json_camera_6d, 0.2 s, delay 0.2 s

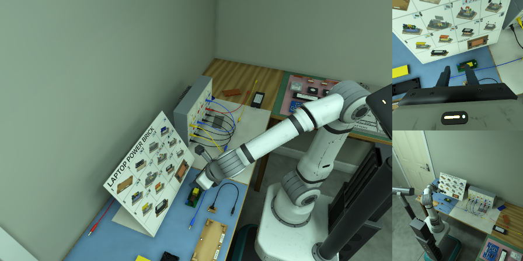R -1 183 935, -46 39 80, 55 -58 60, 36. Base. Camera 965, -1 -73 -68
{"arm": {"position": [-0.001, 0.183, 0.935], "rotation": [-0.693, -0.719, -0.053, 0.553, -0.577, 0.601], "gripper": 0.036}, "base": [0.000, 0.000, 0.000]}

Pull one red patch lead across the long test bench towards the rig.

{"arm": {"position": [-0.062, 0.262, 0.870], "rotation": [-0.622, -0.782, -0.035, 0.634, -0.530, 0.563], "gripper": 0.036}, "base": [0.000, 0.000, 0.000]}
